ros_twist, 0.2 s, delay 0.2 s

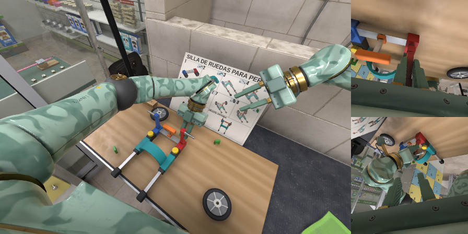R 512 -39 284, -22 74 -63, -70 -57 -43, 34. L 452 120 90, -52 13 -84, -25 -97 0, 13. Base. Head 22 50. Camera 134 29 600, 59 24 -77, 38 -93 0

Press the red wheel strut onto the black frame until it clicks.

right_twist: {linear: {x: 0.000, y: 0.000, z: 0.000}, angular: {x: 0.00, y: 0.00, z: 0.00}}
right_gripper: {position: 0.034}
left_twist: {linear: {x: -0.005, y: 0.002, z: -0.023}, angular: {x: 0.00, y: 0.00, z: 0.00}}
left_gripper: {position: 0.000}
cmd_vel: {linear: {x: 0.000, y: 0.000}, angular: {z: 0.00}}
head: {pan: 0.00, tilt: 0.00}
